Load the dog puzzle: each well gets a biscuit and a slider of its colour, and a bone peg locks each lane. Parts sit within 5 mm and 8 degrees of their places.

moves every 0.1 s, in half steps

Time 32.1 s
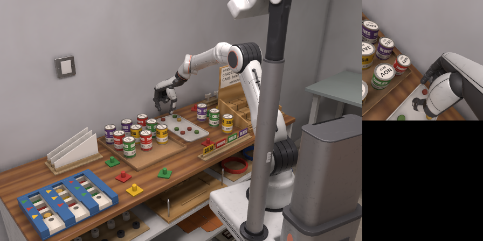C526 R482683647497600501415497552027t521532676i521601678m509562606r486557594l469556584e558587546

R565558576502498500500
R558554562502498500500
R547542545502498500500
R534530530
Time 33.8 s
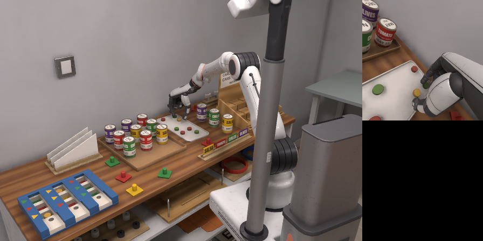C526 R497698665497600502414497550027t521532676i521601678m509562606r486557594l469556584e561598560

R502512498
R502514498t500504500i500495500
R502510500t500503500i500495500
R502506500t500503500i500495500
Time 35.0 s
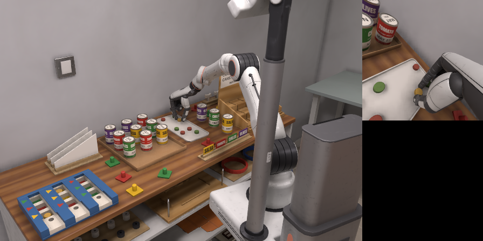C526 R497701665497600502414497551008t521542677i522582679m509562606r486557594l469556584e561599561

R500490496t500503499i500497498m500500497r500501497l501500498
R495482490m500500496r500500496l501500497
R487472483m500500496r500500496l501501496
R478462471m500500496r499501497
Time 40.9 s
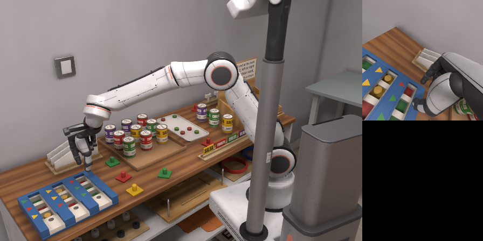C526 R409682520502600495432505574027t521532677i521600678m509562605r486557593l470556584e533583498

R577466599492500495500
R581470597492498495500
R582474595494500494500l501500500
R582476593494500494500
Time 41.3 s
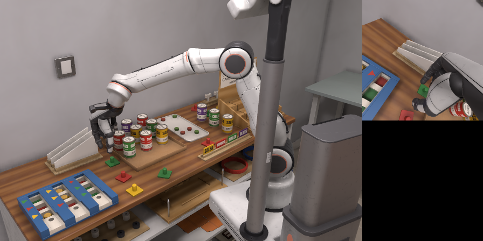C526 R428675543505599488432512573027t521532677i521600678m508562605r486557594l470555584e545576505

R584478593
R586478595498500496500
R586482591498500496500
R588484592
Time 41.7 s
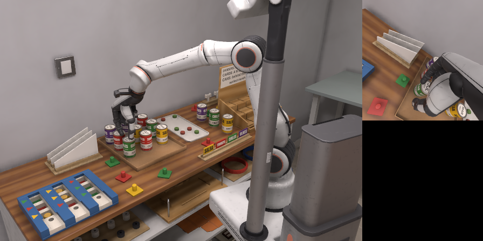C526 R446671564507599485432516572027t521532677i521600678m508562605r486557594l470556584e556572509

R590488590500496498500
R590490588500490500500
R586494585500482502500
R584496585502474504500
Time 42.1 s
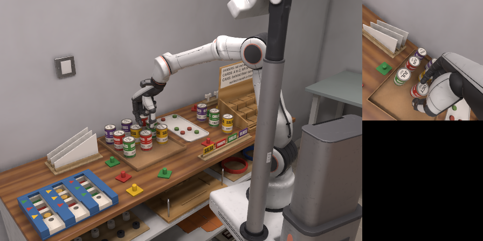C526 R465669583507599485425515564027t521532677i521600678m508562605r486557594l470556584e564571511

R584500583502472506500
R584504583502470506500
R584512585504470506500
R584518587504468506500
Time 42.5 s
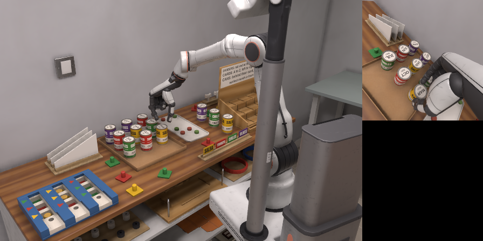C526 R482671601504599488412509546027t521532677i521600678m508562605r486557594l470556584e567571517

R586528587507468508500
R584538589507468508500
R580548587508470505500
R572558583508476505500
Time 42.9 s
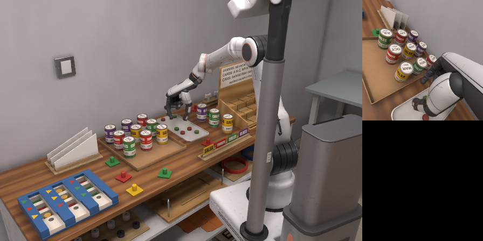C526 R499680621500600493403502525027t521532677i521600678m508562605r486557594l470556584e568576531

R565566576510486505500
R554566565510494505500
R539556550508500503500
R526544536508502501500
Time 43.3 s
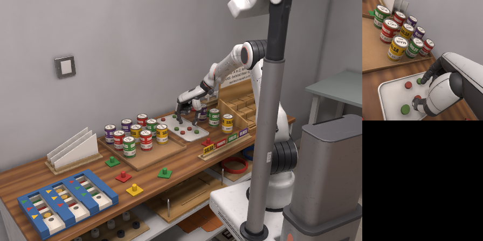C526 R509694635496600499402497521027t521532677i521600678m508562605r486557594l470556584e569583544

R518530523
R513522513
R507512508
hold
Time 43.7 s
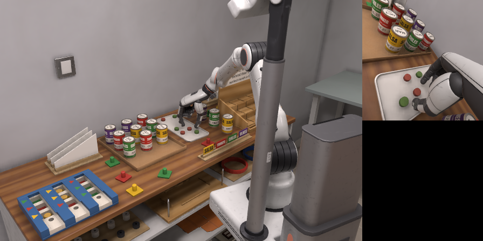C526 R511698638496600500402497521027t521532677i521600678m508562605r486557594l470556584e569585548

hold
hold
hold
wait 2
R500498496
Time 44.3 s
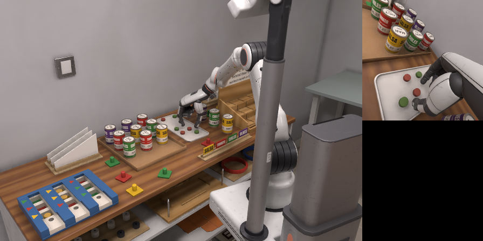C526 R511698638497600501402497521027t521532677i521600678m508562605r486557594l470556584e569585548

hold
hold
Rt500502500
R502504498t500506500i500495500
R502510498
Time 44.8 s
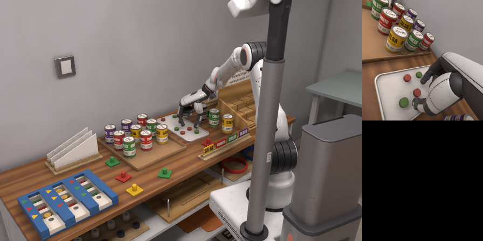C526 R511698638497600501402497521025t521535677i521600678m508562605r486557594l470556584e569585548

R500514500t500506500i500495500
R500512500t500505500i500495500
R502508498t500505500i500495500
R502504498t500505500i500494500
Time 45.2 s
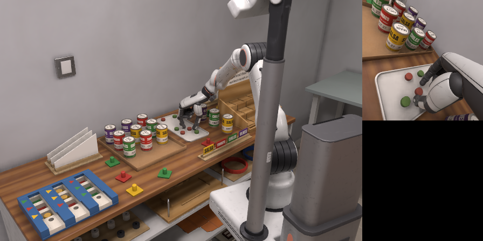C526 R511701638497600500402497521015t522542677i522593678m508562605r486557594l470556584e569586549

R502502498t500505500i500494500
Rt500505500i500494500
Rt500506500i500494500
Rt500506500i500494500
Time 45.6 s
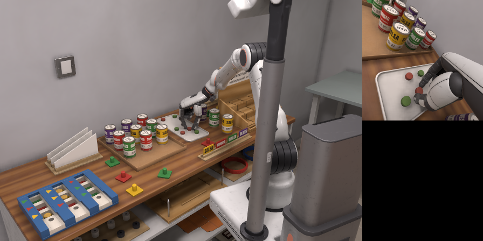C526 R511701638497600501402497521008t522545677i522587679m508562605r486557594l470556584e569586549

Rt500503499i500497499
R500502498t500504498i501496498m500500497r500500497l500500498
R500498498m500500495r500500496l500501497
R500490496i500497499r500500496l501501497
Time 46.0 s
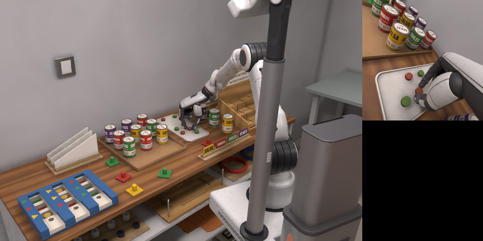C526 R511701638497600500402497521007t521546677i523585678m508563603r486557591l470556582e569586549

R499482488m500499496r500501497l501501497
R498476476
R493468460502502500500
R488460443504504500500
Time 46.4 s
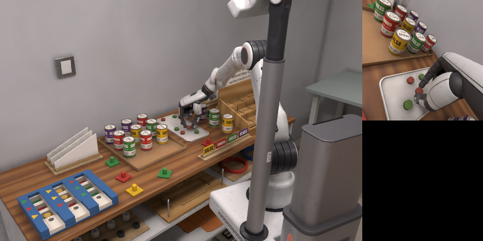C526 R510698635497600501402497522006t521546677i522586678m509562600r486558589l470557580e570582543

R477446417506504500500
R467440396506506500500
R458440383508510497500
R450448379506514498500
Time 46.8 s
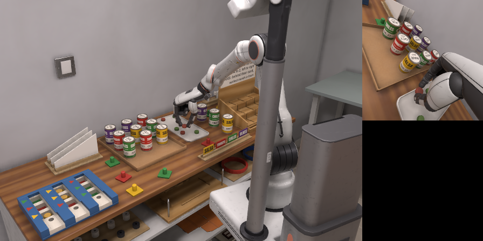C526 R503685613498600507404496527006t521546677i522586678m509562599r486558589l470557580e573571520

R444460385504518500500
R443470392504520502500
R452478411504516502500
R459484431502512502500
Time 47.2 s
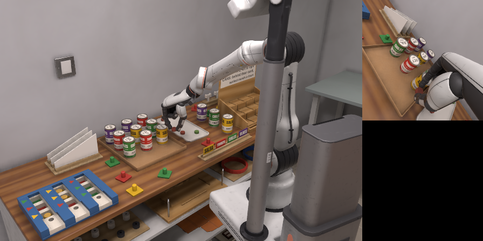C526 R492678590499599512409494540006t521546677i522586678m509562599r486558589l470557580e579568500

R464490442500510502500
R466492446498510502500
R466492446498510502500
R467494448500510502500
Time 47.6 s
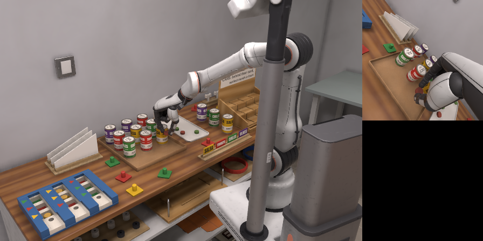C526 R484677578500599513412494547006t521546677i522586678m509562599r486558589l470557580e583568495

R467494450500508502500
R467496450500508502500
R467496452500510502500
R463498448500510502500
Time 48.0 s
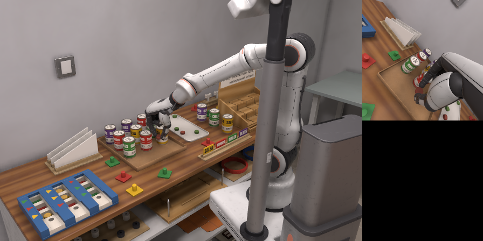C526 R478676568500599514415493552006t521546677i522586678m509562599r486558589l470557580e585568494

R458498443500510502500
R454500437500510502500
R450500435498512502500
R437502420498514504500
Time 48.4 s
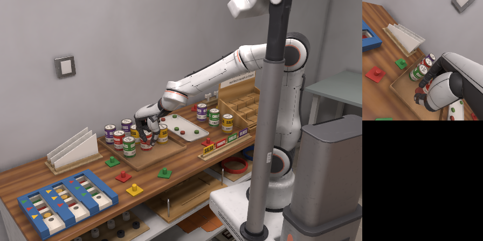C526 R467676554500599514420491560006t521546677i522586678m509562599r486558589l470557580e582568496

R419504401498516504500
R413506392496516502500
R411508396496516502500
R411512398494516504500
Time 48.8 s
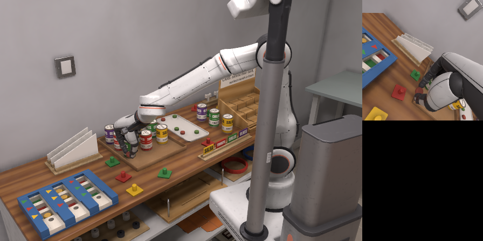C526 R448677532500599514429491570006t521546677i522586678m509562599r486558589l470557580e567569497

R411514396492514505500
R411516398492512505500
R409520400492510503500
R407526404492504503500
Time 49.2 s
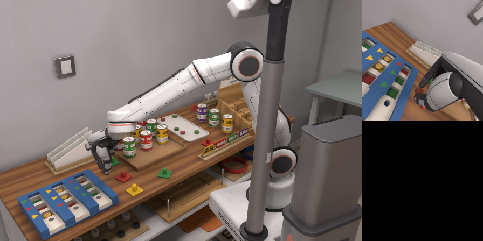C526 R428681509500600509437493577006t521546677i522586678m509562599r486558589l470557580e547575492

R410530408492496503500
R421532421490492503500
R436534440492492505500
R455530461494496504500
